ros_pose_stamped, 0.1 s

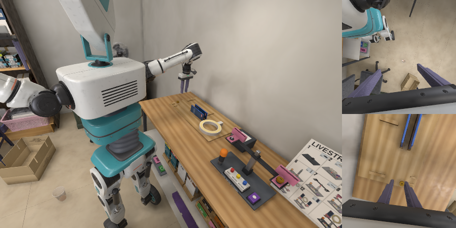R 100 -716 139, 1 1 -100, 23 97 1, 37. L 339 281 472, 0 0 -100, 0 100 0, 128. Base. Camera -589 317 720, 51 -65 -56, -76 -65 6
right_pose: {position: {x: 0.0999, y: -0.7157, z: 0.1388}, orientation: {x: 0.114, y: 0.994, z: 0.003, w: 0.003}}
right_gripper: {position: 0.0370}
left_pose: {position: {x: 0.3391, y: 0.2814, z: 0.4722}, orientation: {x: 0.000, y: 1.000, z: 0.000, w: 0.000}}
left_gripper: {position: 0.1280}
base: {forward: 0.0000, left: 0.0000, turn_left: 0.000}

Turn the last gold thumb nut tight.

right_pose: {position: {x: 0.1303, y: -0.7078, z: 0.1044}, orientation: {x: 0.068, y: 0.998, z: 0.000, w: 0.000}}
left_pose: {position: {x: 0.3390, y: 0.2814, z: 0.4723}, orientation: {x: 0.000, y: 1.000, z: 0.000, w: 0.000}}
